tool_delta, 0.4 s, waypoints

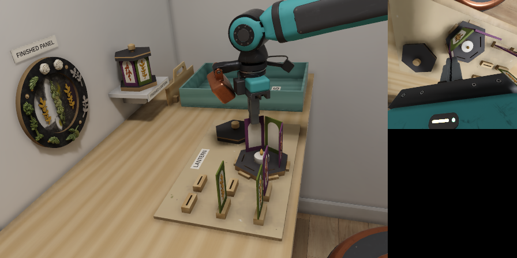R 112 389 766, 0 100 0, 18 0 -98, 2. Camera 512, -5 46 88, 99 11 0

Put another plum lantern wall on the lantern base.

R500500503500500500498
